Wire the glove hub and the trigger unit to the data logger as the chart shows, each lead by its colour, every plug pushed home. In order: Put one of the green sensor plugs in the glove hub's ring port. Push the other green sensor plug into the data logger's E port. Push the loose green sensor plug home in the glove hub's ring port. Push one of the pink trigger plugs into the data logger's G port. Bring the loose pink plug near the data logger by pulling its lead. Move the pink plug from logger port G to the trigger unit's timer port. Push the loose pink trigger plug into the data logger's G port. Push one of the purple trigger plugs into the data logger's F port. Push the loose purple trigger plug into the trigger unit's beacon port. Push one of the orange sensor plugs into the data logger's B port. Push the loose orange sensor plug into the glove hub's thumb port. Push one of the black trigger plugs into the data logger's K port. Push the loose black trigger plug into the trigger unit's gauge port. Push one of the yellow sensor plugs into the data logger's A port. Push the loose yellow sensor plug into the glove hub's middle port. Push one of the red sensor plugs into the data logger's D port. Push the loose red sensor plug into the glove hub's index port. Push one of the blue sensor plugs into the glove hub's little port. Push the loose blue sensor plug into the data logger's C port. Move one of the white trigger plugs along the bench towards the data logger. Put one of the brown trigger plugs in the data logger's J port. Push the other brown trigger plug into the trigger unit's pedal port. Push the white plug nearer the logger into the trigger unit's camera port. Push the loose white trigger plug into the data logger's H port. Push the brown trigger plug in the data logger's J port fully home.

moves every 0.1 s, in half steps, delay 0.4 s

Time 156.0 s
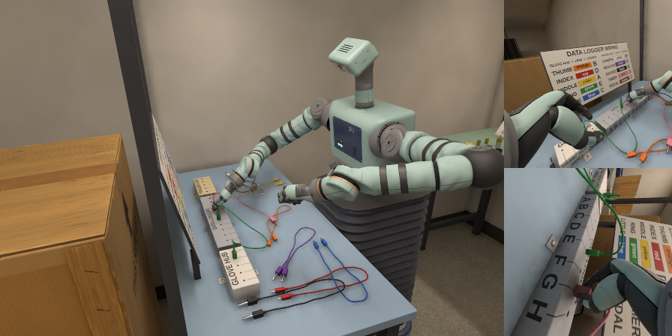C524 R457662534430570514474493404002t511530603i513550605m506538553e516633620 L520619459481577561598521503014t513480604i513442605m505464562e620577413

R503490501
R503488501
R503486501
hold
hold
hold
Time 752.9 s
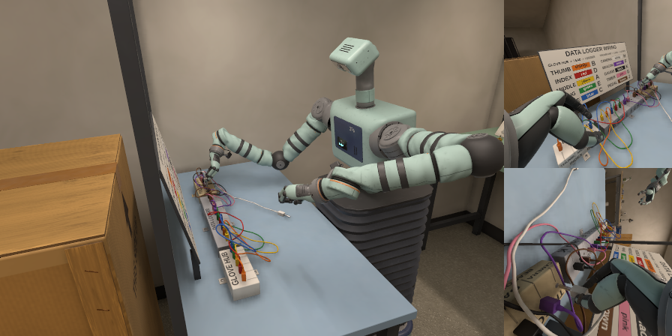C524 R445652574438577482528500404003t514528604i513549605m505537552e528647607 L521619459483577561598521502016t513481605i513440605m505464562e620571415

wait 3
R500498500
R497498499
R493500494
R494500490
R498498486
R504496479
R507496475
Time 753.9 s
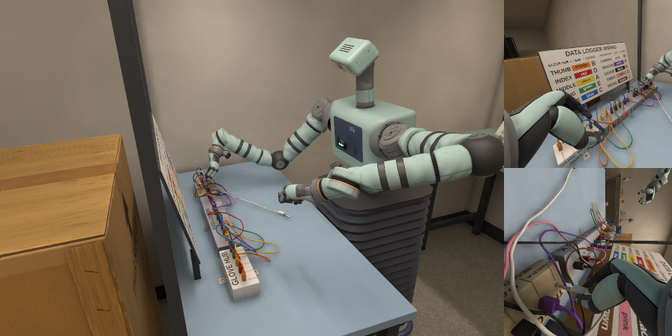C524 R444652574438577482528500404003t514528604i513549605m505537552e527647606 L521619459483577561598521502016t513481605i513440605m505464562e620570415

R510496477t500522491
R509498479
R505498485
R503496497
R503496507
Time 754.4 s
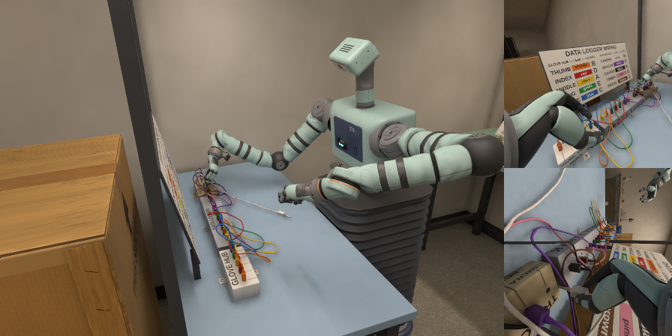C524 R444652568438577482528500404003t513528604i513549605m505537552e527647604 L521619459483577561598521502016t513481605i513440605m505464562e620570415

R502496521
R501496530e499498507
R500496532
R500496530
R501496523
